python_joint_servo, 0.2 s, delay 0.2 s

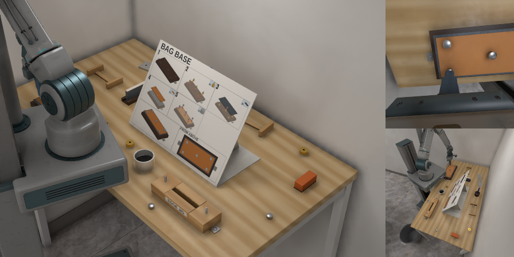R joints -113 42 -26 119 39 27 39, 50 435 65, 1 0 -100, 31 -95 0, 0. Torso joints 599. Base. Camera -165 -1284 1202, 33 72 -62, 91 -41 0
arm.servo_j([-1.967, 0.741, -0.447, 2.077, 0.677, 0.466, 0.685])
arm.gripper.move(0.000)
torso.move(0.599)
base.move(0.000, 0.000, 0.000)

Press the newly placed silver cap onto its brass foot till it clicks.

arm.servo_j([-1.931, 0.787, -0.404, 2.061, 0.702, 0.430, 0.663])
base.move(0.000, 0.000, -0.001)
